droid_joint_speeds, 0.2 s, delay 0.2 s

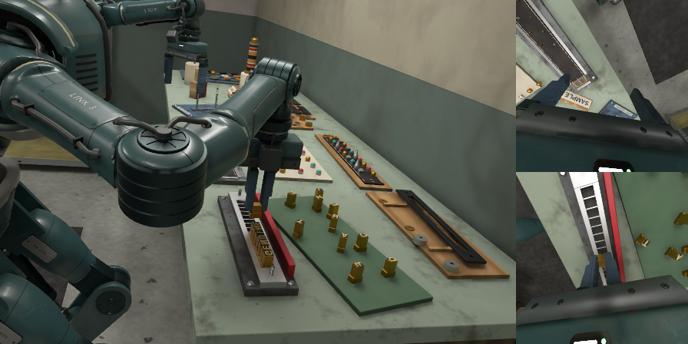R joints 76 51 -69 112 -94 102 -32, 422 -217 874, -1 1 -100, 100 1 -1, 13. L joints 94 89 -78 121 -82 104 -103, 329 399 934, -1 0 -100, -70 71 0, 110. Torso joints 289. Base. Camera 237 -886 1201, 24 90 -36, 97 -20 14

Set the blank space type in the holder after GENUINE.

[-0.07, 0.00, -0.04, 0.01, -0.08, -0.07, 0.00, 0.92, 0.00, 0.00, 0.00, 0.00, 0.00, 0.00, 0.00, 0.00, 0.000, 0.000, 0.000, 0.00]
